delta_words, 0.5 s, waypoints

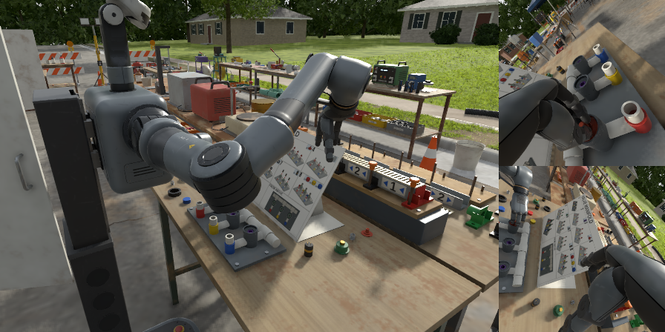R 199 275 763, 0 100 0, 6 0 100, 96, tips 17 -13 122, 29 106 123, 6 107 125, -18 107 121. L -128 578 1078, 5 100 -5, -67 7 74, 4, tips 17 -35 123, 24 -55 124, 6 -55 124, -13 -42 58. Base. Camera 665, 0 39 92, 100 0 0

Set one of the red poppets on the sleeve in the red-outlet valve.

R away 1t500500500i500500500m500500500r500500500 L down 1 ccw 1 open 7t500503500i500497500m500496500r500500500 B500500500
